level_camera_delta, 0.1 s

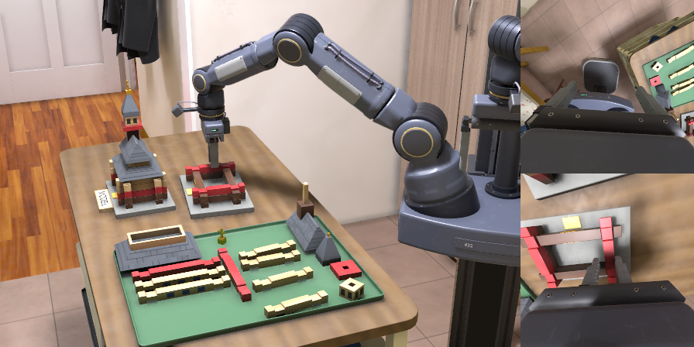R -135 764 1745, 0 100 0, -19 0 98, 28. L 409 519 1145, 0 100 0, -97 0 25, 110. Base. Camera 838, -1 42 91, 100 1 0

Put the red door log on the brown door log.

R504473468500514500500 L500500500500500500500 B500500500
